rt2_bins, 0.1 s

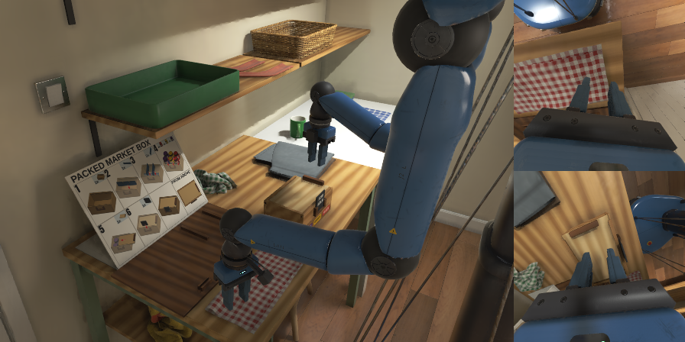R 437 -315 206, 0 1 -100, -96 28 0, 30. L 407 220 71, 4 0 -100, 37 93 1, 35. Base. Camera 6 806 815, 44 -75 -48, -86 -51 0

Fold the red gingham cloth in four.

0 128 128 128 128 128 128 175 130 128 128 127 130 139 161 128 128 128
